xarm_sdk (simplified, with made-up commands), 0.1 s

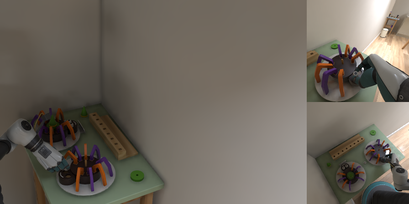R 153 -402 76, 40 -30 -87, -58 -81 1, 5, tips 16 33 124, 16 62 125, 7 45 63, -10 43 55, -22 42 51. Base. Camera -977 -865 1156, 84 10 -54, 16 -98 7
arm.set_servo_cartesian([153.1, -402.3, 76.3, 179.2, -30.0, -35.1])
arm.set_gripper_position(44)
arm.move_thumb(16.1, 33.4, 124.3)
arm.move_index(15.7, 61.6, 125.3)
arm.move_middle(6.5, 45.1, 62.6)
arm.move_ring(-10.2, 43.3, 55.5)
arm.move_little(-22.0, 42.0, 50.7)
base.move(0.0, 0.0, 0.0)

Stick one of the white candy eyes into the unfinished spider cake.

arm.set_servo_cartesian([152.7, -400.2, 73.0, 179.3, -30.0, -35.1])
arm.set_gripper_position(0)
arm.move_thumb(16.3, 40.6, 122.4)
arm.move_index(16.8, 53.7, 123.1)
arm.move_middle(6.5, 44.4, 63.3)
arm.move_ring(-10.5, 42.8, 55.7)
arm.move_little(-21.6, 42.0, 50.7)
base.move(0.1, 0.2, 0.0)
